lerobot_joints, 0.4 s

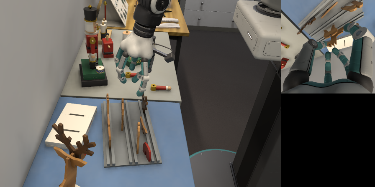R joints -27 29 119 -13 20 24, 518 214 184, 22 3 -98, 94 26 22, 23, tips 0 -18 147, 70 -23 147, 12 16 146, -12 16 146, -70 -23 147. Torso joints 799. Base. Camera 454 952 637, 3 -82 -57, -100 -8 6
{"j1.pos": -27.0, "j2.pos": 29.3, "j3.pos": 119.3, "j4.pos": -12.7, "j5.pos": 19.6, "j6.pos": 23.5, "grip.pos": 15, "thumb_x.pos": 0.0, "thumb_y.pos": -18.3, "thumb_z.pos": 147.0, "index_x.pos": 70.0, "index_y.pos": -22.5, "index_z.pos": 147.0, "middle_x.pos": 12.2, "middle_y.pos": 16.1, "middle_z.pos": 146.5, "ring_x.pos": -12.2, "ring_y.pos": 16.1, "ring_z.pos": 146.5, "little_x.pos": -70.0, "little_y.pos": -22.6, "little_z.pos": 147.0, "t1.pos": 799.3, "forward.pos": 0.0, "left.pos": 0.0, "turn_left.pos": 0.0}

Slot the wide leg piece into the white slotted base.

{"j1.pos": -28.3, "j2.pos": 35.2, "j3.pos": 117.3, "j4.pos": -18.5, "j5.pos": 14.8, "j6.pos": 37.0, "grip.pos": 15, "thumb_x.pos": 0.0, "thumb_y.pos": -18.2, "thumb_z.pos": 147.0, "index_x.pos": 70.1, "index_y.pos": -23.0, "index_z.pos": 147.2, "middle_x.pos": 12.2, "middle_y.pos": 16.7, "middle_z.pos": 147.2, "ring_x.pos": -12.2, "ring_y.pos": 16.7, "ring_z.pos": 147.2, "little_x.pos": -70.1, "little_y.pos": -22.9, "little_z.pos": 147.2, "t1.pos": 799.3, "forward.pos": 0.0, "left.pos": 0.0, "turn_left.pos": 0.0}
